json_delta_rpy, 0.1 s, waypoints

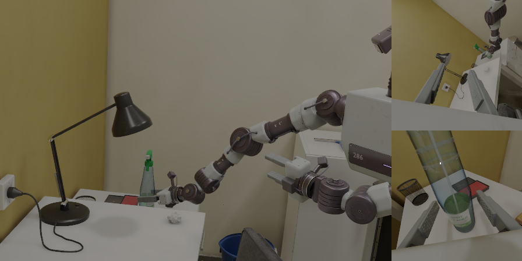R 368 -843 690, 34 -89 -29, -94 -35 -1, 86. L 492 -103 1084, -6 -100 3, -33 -1 -95, 50. Camera 1583 833 1575, -63 -73 -28, -77 64 7

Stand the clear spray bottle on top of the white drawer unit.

{"right": {"position": {"x": -4.9, "y": 15.7, "z": 3.7}, "rotation": {"roll": 0.6, "pitch": 0.0, "yaw": 0.2}, "grip": 0.90}, "left": {"position": {"x": -0.4, "y": 0.3, "z": 0.3}, "rotation": {"roll": 0.7, "pitch": 0.0, "yaw": 0.1}}}
